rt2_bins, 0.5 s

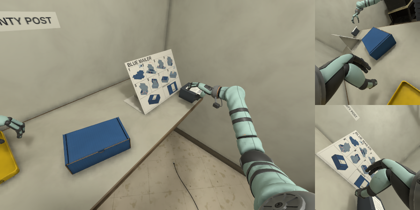R 588 -519 137, 55 19 -81, 77 26 59, 54, tips 12 6 105, 18 73 105, 3 73 105. L 616 242 128, 0 0 -100, -17 98 0, 30, tips 13 -18 104, 17 -60 105, 3 -61 105. Base. Head -28 30. Camera 163 -42 521, 67 -41 -62, -46 -88 8

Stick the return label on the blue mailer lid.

0 128 127 127 128 128 128 81 128 128 128 128 128 128 128 128 128 128 127 128 129 128 128 160 128 128 128 128 128 128 128 128 128 119 18 138 128 128
